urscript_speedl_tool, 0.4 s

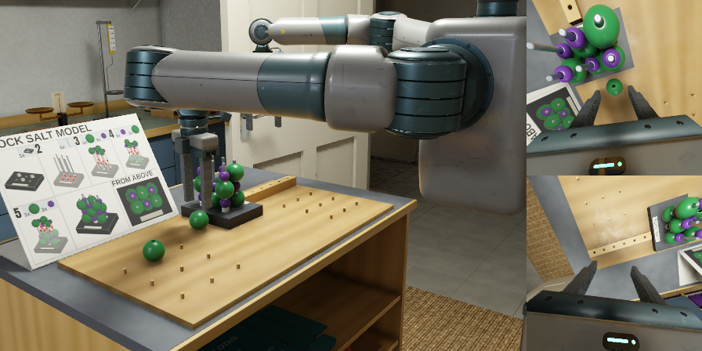R -4 288 1544, 0 100 0, -90 0 -44, 80. L -166 414 1247, 0 100 0, 66 0 -75, 64. Base. Camera 502, -1 27 96, 100 2 0

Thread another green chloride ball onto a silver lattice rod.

speedl(in_tool([0.000, 0.000, 0.000, 0.00, 0.00, 0.00]), a=5) # right
rq_move(96) # right
speedl(in_tool([0.000, 0.000, 0.003, 0.00, 0.00, -0.01]), a=5) # left
rq_move(127) # left
set_base([0.000, 0.000, 0.000])
